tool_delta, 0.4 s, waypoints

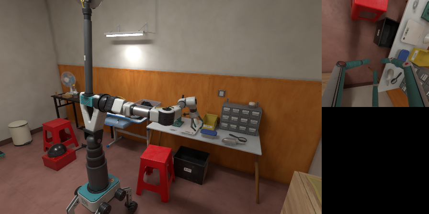R 326 636 1317, 28 92 28, 65 -39 66, 40, tips 0 -26 200, 23 13 200, -23 13 200. Base. Camera 933, 0 32 95, 100 -1 0

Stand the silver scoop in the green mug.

R499500500500500500499t500500500i499500500m501500500 B501400539
